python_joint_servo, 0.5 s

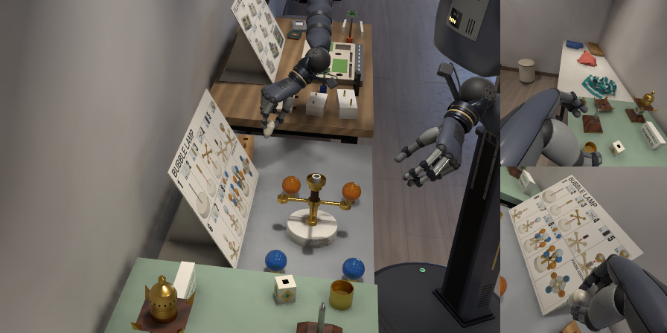R joints 67 56 -110 111 -7 -45 96, 532 -217 962, 30 2 -95, 93 21 30, 12, tips 15 27 124, 15 64 126, 6 45 62, -10 43 56, -22 42 51. L joints -6 22 6 141 -8 -83 94, 475 342 1150, 75 -21 -63, -30 -95 -4, 64, tips 15 -7 125, 24 -86 125, 6 -86 125, -10 -40 66, -21 -39 60. Torso joints 865. Camera 1175 1264 1864, -31 -78 -54, -93 36 2
right.servo_j([1.165, 0.981, -1.912, 1.930, -0.127, -0.793, 1.679])
right.gripper.move(0.012)
right.move_thumb(0.015, 0.027, 0.124)
right.move_index(0.015, 0.064, 0.126)
right.move_middle(0.006, 0.045, 0.062)
right.move_ring(-0.010, 0.043, 0.056)
right.move_little(-0.022, 0.042, 0.051)
left.servo_j([-0.103, 0.387, 0.105, 2.460, -0.145, -1.443, 1.646])
left.gripper.move(0.064)
left.move_thumb(0.015, -0.007, 0.125)
left.move_index(0.024, -0.086, 0.125)
left.move_middle(0.006, -0.086, 0.125)
left.move_ring(-0.010, -0.040, 0.066)
left.move_little(-0.021, -0.039, 0.060)
torso.move(0.865)

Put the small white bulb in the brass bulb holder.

right.servo_j([1.282, 0.748, -1.933, 1.978, 0.044, -0.907, 1.550])
right.gripper.move(0.000)
right.move_thumb(0.016, 0.039, 0.121)
right.move_index(0.017, 0.051, 0.122)
right.move_ring(-0.011, 0.042, 0.056)
right.move_little(-0.021, 0.041, 0.051)
left.servo_j([-0.102, 0.387, 0.106, 2.461, -0.143, -1.444, 1.646])
left.move_thumb(0.015, -0.007, 0.124)
left.move_ring(-0.010, -0.040, 0.065)
left.move_little(-0.022, -0.040, 0.060)
